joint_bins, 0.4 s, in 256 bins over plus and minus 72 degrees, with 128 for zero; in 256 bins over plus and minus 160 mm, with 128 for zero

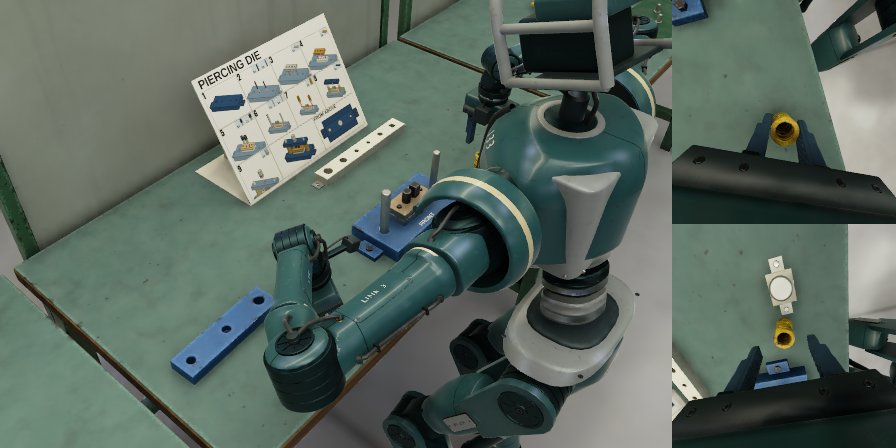R joints 75 81 -82 138 -97 87 -32, 298 -292 920, 0 0 -100, -100 1 0, 64. L joints 68 86 -88 133 -85 71 -78, 258 274 871, -17 -29 -94, -86 51 0, 32. Torso joints 385. Base. Camera -256 884 1834, 47 -56 -68, -76 -65 0

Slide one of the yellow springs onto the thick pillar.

128 128 128 128 128 128 128 147 134 121 134 131 133 135 143 56 128 128 128 128
